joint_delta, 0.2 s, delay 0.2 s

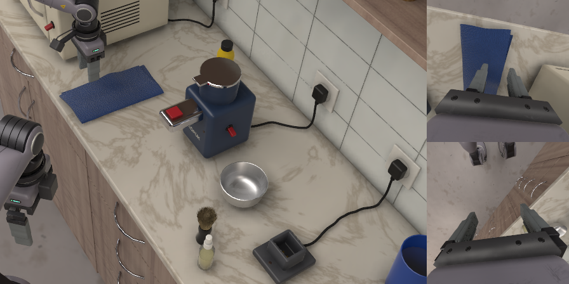R joints 125 8 -88 88 -55 98 -97, 341 7 291, 0 0 -100, 0 100 0, 94. L joints 31 121 -57 104 -67 66 -150, 236 595 77, -1 -1 -100, -69 72 1, 44. Torso joints 356. Camera 694 -586 1277, -6 65 -76, 98 19 9

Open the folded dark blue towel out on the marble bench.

L482442448464467436484500
